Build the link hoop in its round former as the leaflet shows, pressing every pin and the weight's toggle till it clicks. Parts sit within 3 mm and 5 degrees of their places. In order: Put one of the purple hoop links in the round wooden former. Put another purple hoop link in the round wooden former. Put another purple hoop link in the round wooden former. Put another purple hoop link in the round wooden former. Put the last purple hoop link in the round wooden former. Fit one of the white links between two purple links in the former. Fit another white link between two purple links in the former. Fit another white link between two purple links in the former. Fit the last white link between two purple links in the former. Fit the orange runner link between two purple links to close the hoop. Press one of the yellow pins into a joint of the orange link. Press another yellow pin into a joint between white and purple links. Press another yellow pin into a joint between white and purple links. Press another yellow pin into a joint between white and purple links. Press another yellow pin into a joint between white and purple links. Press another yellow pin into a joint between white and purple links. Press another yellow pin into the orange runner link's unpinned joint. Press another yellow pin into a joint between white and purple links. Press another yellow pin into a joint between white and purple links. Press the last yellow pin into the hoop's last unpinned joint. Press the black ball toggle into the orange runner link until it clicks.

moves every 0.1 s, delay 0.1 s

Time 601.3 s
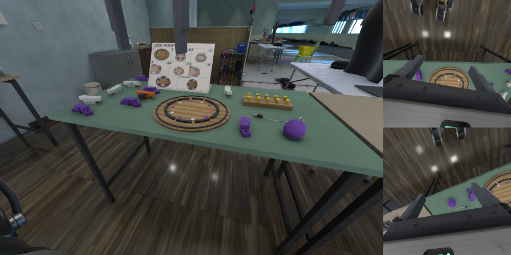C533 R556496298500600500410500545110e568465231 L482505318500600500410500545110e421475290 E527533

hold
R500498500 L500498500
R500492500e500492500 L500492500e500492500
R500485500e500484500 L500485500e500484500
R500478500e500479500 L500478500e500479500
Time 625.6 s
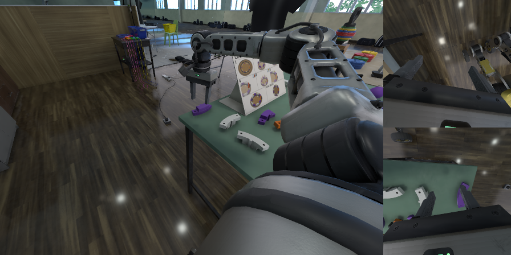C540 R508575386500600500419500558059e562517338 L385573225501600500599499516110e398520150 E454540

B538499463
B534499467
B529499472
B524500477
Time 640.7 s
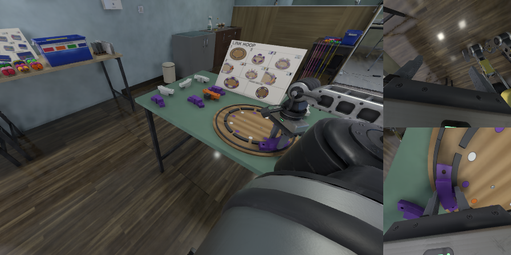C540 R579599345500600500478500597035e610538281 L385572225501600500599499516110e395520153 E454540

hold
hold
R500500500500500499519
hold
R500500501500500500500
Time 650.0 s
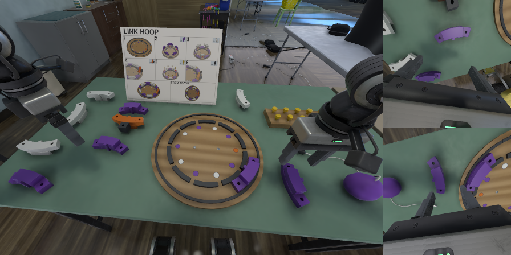C547 R565579295500600500400500505060e626523256 L419570311500600500581500441107e374518255 E502547

R515520490500502500500 L479510488500467500492
R511518492500502500500 L476512486500460500500
R505514496 L474513485500457500491
R501508499 L473513485500456501500
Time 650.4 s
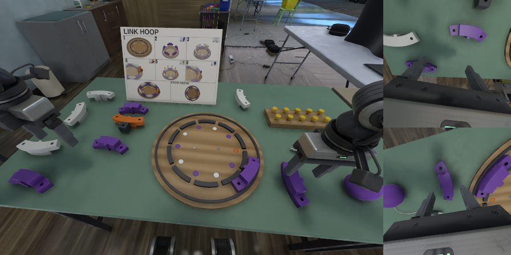C547 R570587292500600500400500507060e628526248 L411574307501600500599499483092e371523246 E502547

L473513485500456501492
R500500500 L474513485500456500500
L473513485500455500492e501517473
L473513485500456500500e502517475
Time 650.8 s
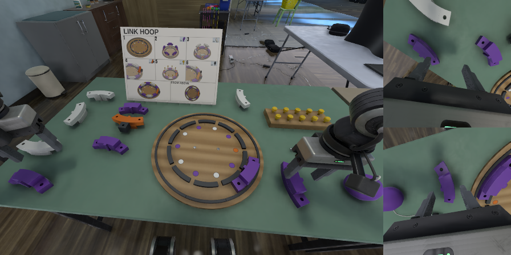C547 R571589291500600500400500508060e628527248 L399579300500600500589500547075e370530234 E502547

L474513485500457500494e503514476
L477512486499462501500e503511480
L481510489499469501500e503510486
L488510493500479500500e502505489
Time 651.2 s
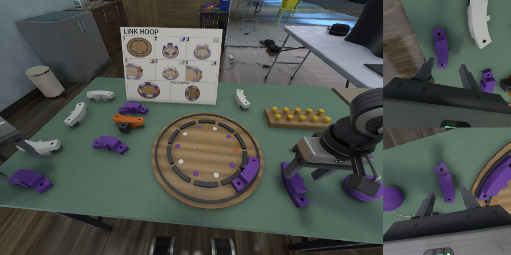C547 R571589291500600500400500508060e628527248 L388585294500600500545500589061e371537224 E502547

L493511496500488500500e501502492
L497507498e501502499
Le500500499
L500500500500500500500
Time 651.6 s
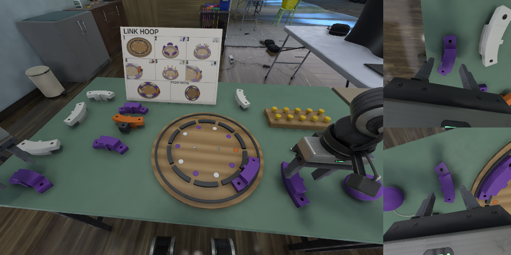C547 R571589291500600500400500508060e628527248 L385589292500600500525500597061e372538221 E502547

hold
hold
hold
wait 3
R499511500
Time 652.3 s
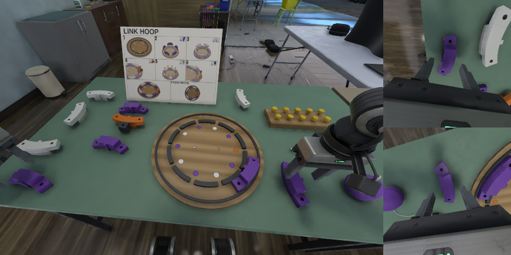C547 R571588291500600500400500508060e628527248 L385588292500600500524500597061e372538221 E502547

R499521500
R500524500
R500520500500500500460
R500512500500500500460
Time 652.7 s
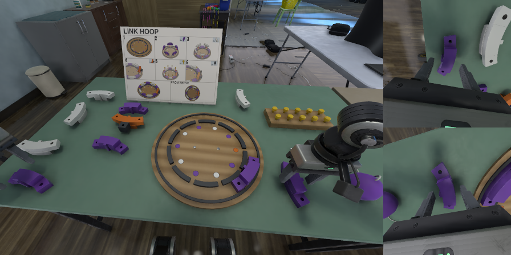C547 R571596291500600500400500508057e628528249 L385588292500600500525500597061e372538221 E502547

R500504500500500500460
R500503500500500500490
R500501500500501500490
R500493500500501500490
R500482501
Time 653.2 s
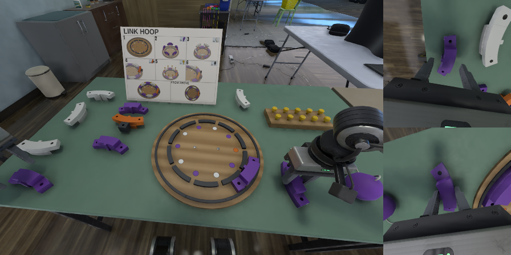C547 R571597291500600500400500508035e628529249 L385588292500600500525500597061e372538221 E502547

R498468504500505500500 L500500500
R496461508500512500500
R491471516500524500500e494487518
R486486524500536500500
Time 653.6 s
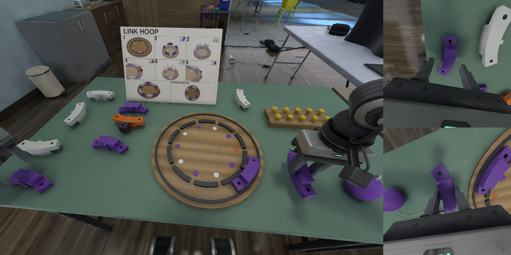C547 R569584294500600500402500521035e628526250 L385588292500600500525500597061e372538221 E502547

R484495529500542500500
R484499530500543500500
R484500529500543500500
R483500529501543500500
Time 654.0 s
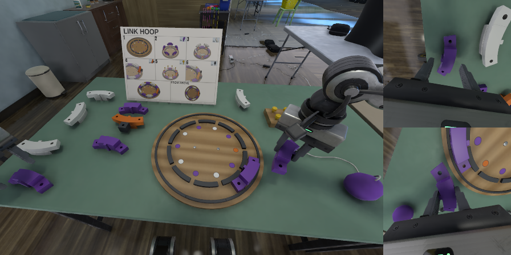C547 R563583306500600499432501573035e623523263 L385589292500600500525500597061e372538221 E502547

R483500529501544500500
R484500529500544500500e481496527
R484500530500544500500e481494525
R484499530501543500500
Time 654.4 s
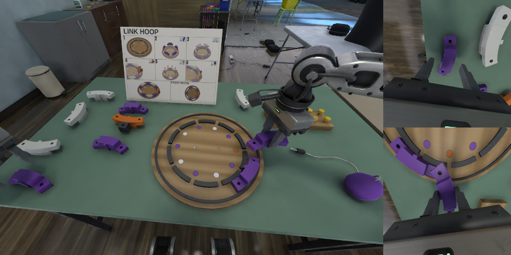C547 R555583318500600499489501599035e615522276 L385589292500600500525500597061e372538221 E502547

R484500529501543500500
R484500529501544500500
R484500529500544500500
R484501528500541500500
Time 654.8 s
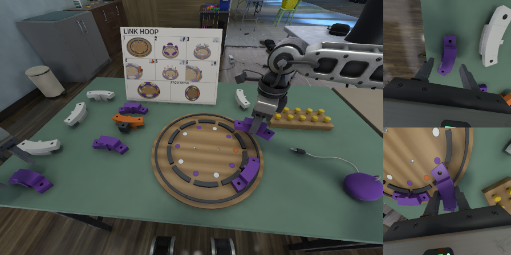C547 R548583331500600499551500586035e606522285 L385589292500600500525500597061e372538221 E502547

R487507523501534500500
R490514518501526500500
R495517510501515500500
R498516503
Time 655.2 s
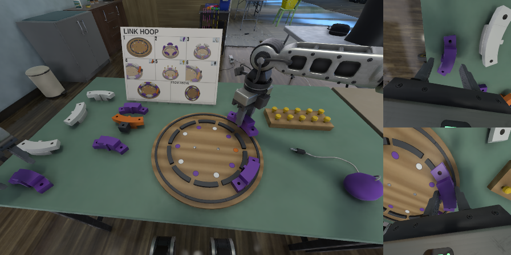C547 R543587340500600500584500554035e598523292 L385589292500600500525500597061e372538221 E502547

R500510500500501500500
R501504499
R500500500
hold
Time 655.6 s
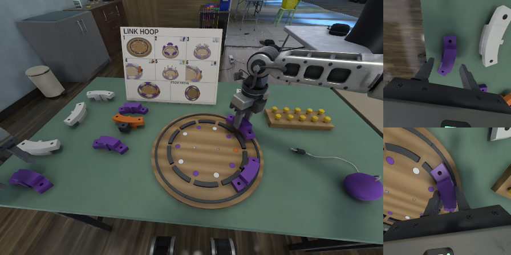C547 R543590340500600500585500552035e597525293 L385589292500600500525500597061e372538221 E502547

hold
R501503500501499500500
R501507500
R500510499
R499510499
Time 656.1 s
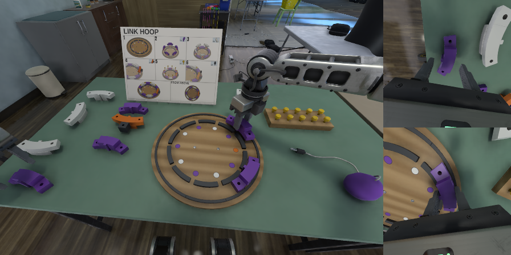C547 R543593340500600501585500553035e597526293 L385589292500600500525500597061e372538221 E502547

R499508500
R500506500e499500501
R500504500e500499501
Re499498500
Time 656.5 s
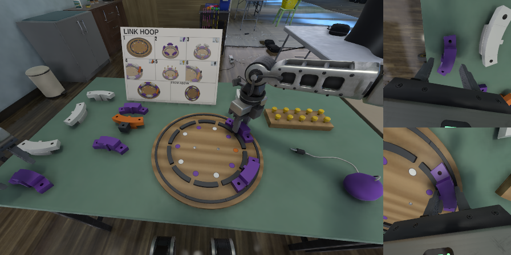C547 R543596340500600501585500553035e597528293 L385589292500600500525500597061e372538221 E502547

hold
hold
R500500500500500500519
hold
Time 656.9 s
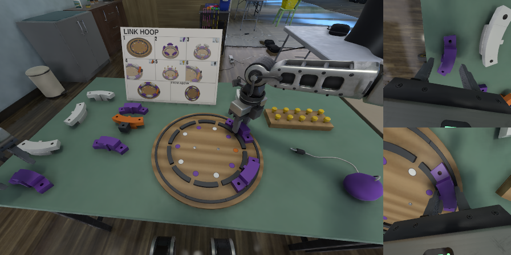C547 R543596340500600500585500553035e597527293 L385589292500600500525500597061e372538221 E502547

hold
hold
R500499500 L500502500
R500490500 L501511501
R503480499 L501520501e500502501
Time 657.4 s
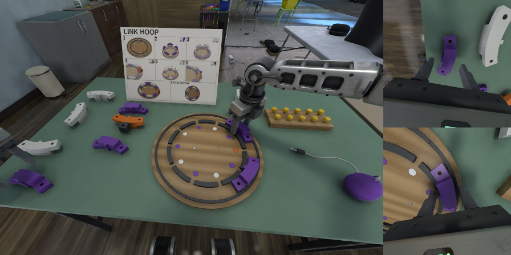C547 R543596340500600500585500553054e597526293 L385590292500600500525500597061e372538221 E502547

R514473492500503500500 L500523501
R529472483500506500500 L500520501501500500460
R544476475500510500500 L501511500501500500460
R553482469499512500500 L500504500500500501460
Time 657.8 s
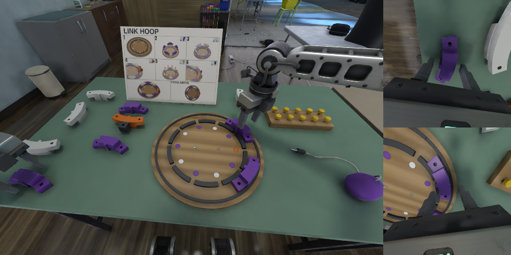C547 R549586336500600501587500549054e603522288 L385597292500600500524500597061e372537221 E502547

R557485467499513500500 L500500500
R558486466500513500500 L500500500500500500500
R557486466500513500500
R556486467499512500500 L500498500500500500465
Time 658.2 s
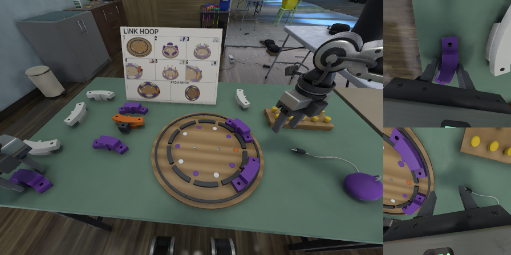C547 R573578323500600501595500532054e620522268 L385598292500600500524500597035e371537221 E502547

R550487471499511499500 L500490500
R542490475499509499500 L502479501500501500500
R531493482499507500500 L509469503500507500500
R520495489499504500500 L519465507500515500500
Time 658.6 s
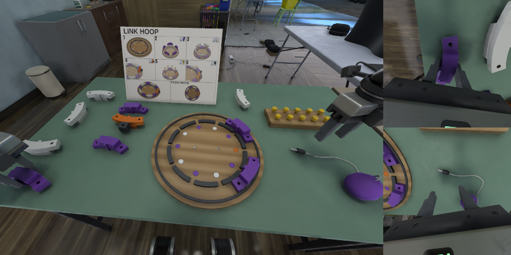C547 R594573311500600501599500517054e628524247 L385594292500600500525500597035e372537221 E502547

R510498495 L534476514500527500500
R504500498500501499500 L546491518499538500500
L553500520499543500500
L555501520500544499500
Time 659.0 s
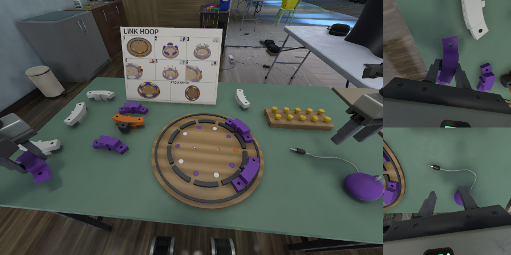C547 R599572308500600500599499512054e629525242 L401584298499600500565501576035e370529237 E502547

L555500521500545499500e508472552
L555500521500545499500
L553499521501544499500
L554500520500544499500
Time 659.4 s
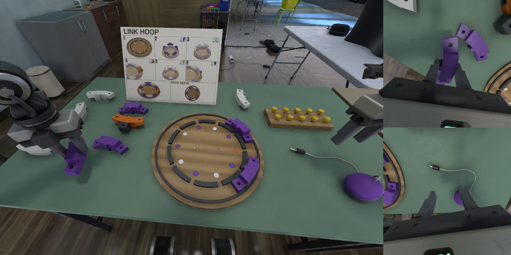C547 R599572308501600500599499512054e629525242 L422585306499600500596501528035e373521254 E502547

L554500517500544499500
L555500512500544499500e534485548
L554500501501544499500e532487539
L552499490501544499500e532490533
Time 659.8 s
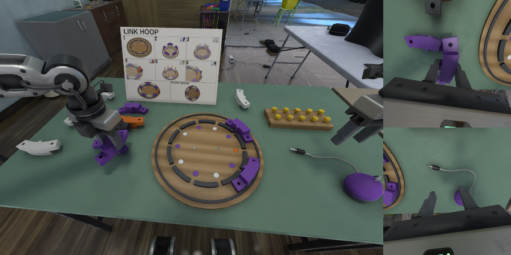C547 R599572308501600500599499512054e629525242 L445585313499600499593500464035e385513277 E502547

L551500479500544499500
L552500473500544500500
L552500470500544500500
L551499469499544499500
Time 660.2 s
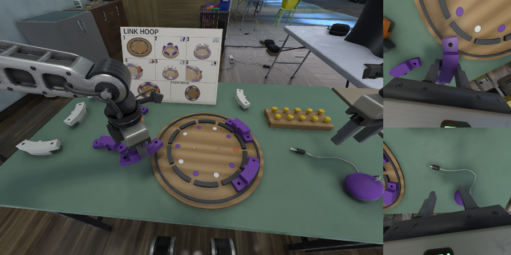C547 R599572308501600500599499512054e629525242 L467585305499600500551501414035e400510291 E502547

L550499469499544499500e549495524
L549500470500542499500
R500500500 L544503474500537500500
L534507479500529500500
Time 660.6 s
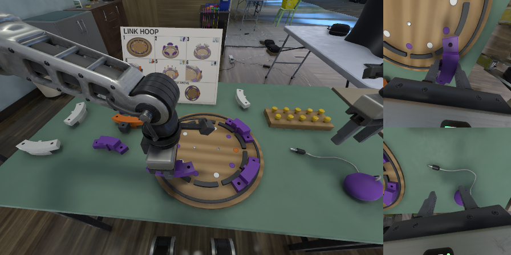C547 R599572308501600500599499512054e629525242 L488585292500600500489500401035e421508302 E502547

L519512488500517499500
L507514496
L500510500
L500504501
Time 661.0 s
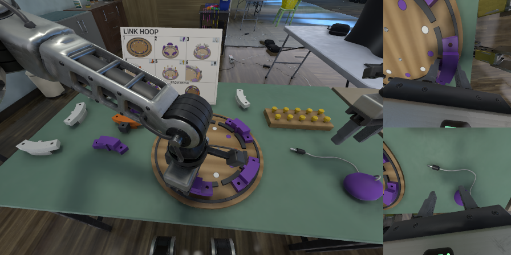C547 R599572308501600500599499512054e629525242 L498589287500600500461500408035e433511305 E502547

hold
hold
hold
L499505499499500500500
